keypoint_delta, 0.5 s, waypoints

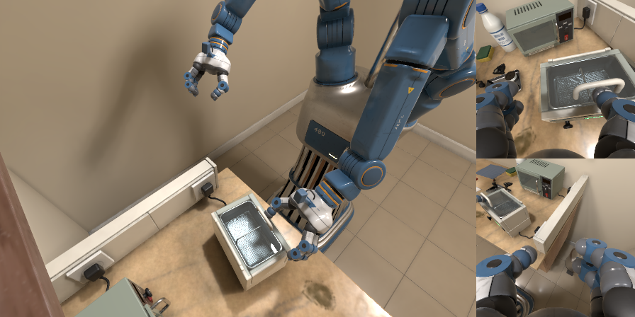R -97 422 597, -29 60 -75, -93 -1 36, 45, tips 0 -35 116, 15 33 117, -15 33 117. L 107 535 216, -71 58 -41, -42 11 90, 91, tips 0 58 116, 15 -56 118, -15 -56 118. Camera 729, 0 78 63, 100 0 0

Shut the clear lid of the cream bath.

R500500500t500500500i500500500m500500500 L511526506494489491492489500t500500500i500500500m500500500
